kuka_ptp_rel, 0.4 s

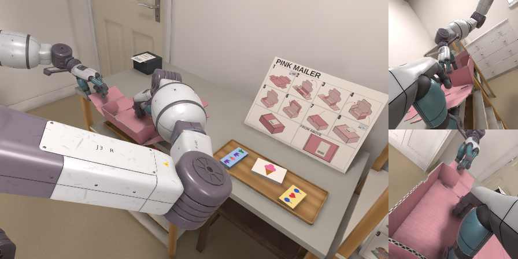R joints 85 38 -70 99 77 -55 -37, 710 -10 23, 17 1 -99, 8 100 2, 87, tips 20 4 153, 29 111 155, 5 111 155. L joints 65 63 -56 97 138 -47 -87, 650 224 37, 11 -52 -85, -18 83 -53, 29, tips 24 -24 134, 25 -92 135, 9 -54 93. Torso joints 418. Base. Camera 135 -665 641, 64 47 -60, 64 -76 9

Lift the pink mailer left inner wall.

R: PTP_REL {A1 0.14, A2 0.03, A3 0.05, A4 0.11, A5 0.00, A6 -0.10, A7 0.09}
R: GRIP(85.7)
L: PTP_REL {A1 7.88, A2 -2.18, A3 -1.92, A4 2.40, A5 -4.34, A6 -3.84, A7 8.31}
L: GRIP(28.3)
SET_torso({t1 -1.3})
